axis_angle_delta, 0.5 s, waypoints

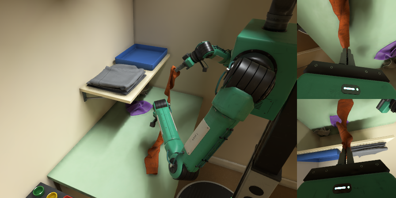R 474 -177 438, 70 12 -71, -17 99 0, 4. L 450 10 137, 5 -34 -94, 96 -25 14, 3. Base. Camera 63 836 953, 43 -71 -56, -85 -53 2

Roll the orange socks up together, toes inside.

right position: 0.0 0.0 0.0; rotation: -0.81 -0.09 -0.59 0.1; gripper: 0.5
left position: -0.8 2.2 2.9; rotation: 0.16 -0.29 -0.94 21.1; gripper: 0.4
base: 0.0 0.0 0.0
